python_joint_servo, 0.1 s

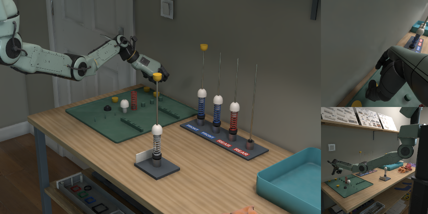R joints -31 58 39 -40 -73 106, 859 324 90, 44 25 -86, 49 -87 0, 23, tips 22 27 129, 22 86 130, 8 52 90, -13 48 79. Torso joints 565. Base. Camera -289 -1628 947, 47 79 -40, 86 -51 1
arm.servo_j([-0.546, 1.006, 0.686, -0.700, -1.275, 1.853])
arm.gripper.move(0.023)
arm.move_thumb(0.022, 0.027, 0.129)
arm.move_index(0.022, 0.086, 0.130)
arm.move_middle(0.008, 0.052, 0.090)
arm.move_ring(-0.013, 0.048, 0.079)
torso.move(0.565)
base.move(0.000, 0.000, 0.000)

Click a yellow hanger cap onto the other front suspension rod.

arm.servo_j([-0.546, 1.006, 0.703, -0.697, -1.287, 1.842])
arm.gripper.move(0.024)
arm.move_thumb(0.022, 0.026, 0.129)
arm.move_middle(0.007, 0.052, 0.090)
arm.move_ring(-0.013, 0.048, 0.080)
torso.move(0.543)
